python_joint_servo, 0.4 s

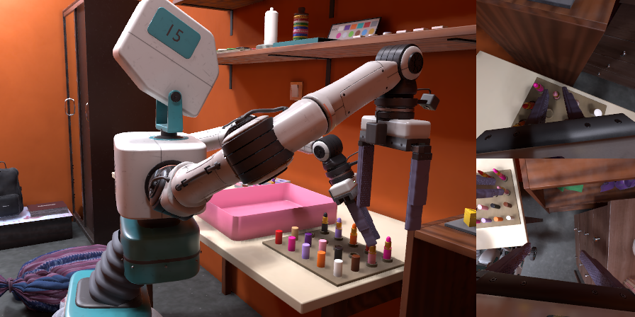R joints 156 64 -129 82 -68 115 -167, 389 -470 246, 0 0 -100, 0 -100 0, 128. L joints 107 -13 -103 58 100 -58 27, 558 -209 82, 36 -35 -87, -71 -71 0, 35. Torso joints 214. Base. Camera -87 -1075 463, 30 94 -17, 95 -30 2
right.servo_j([2.714, 1.115, -2.256, 1.424, -1.183, 2.010, -2.911])
right.gripper.move(0.128)
left.servo_j([1.874, -0.230, -1.802, 1.004, 1.749, -1.010, 0.469])
left.gripper.move(0.035)
torso.move(0.214)
base.move(0.000, 0.000, 0.000)

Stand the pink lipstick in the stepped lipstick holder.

left.servo_j([1.834, -0.234, -1.865, 1.025, 1.727, -0.939, 0.499])
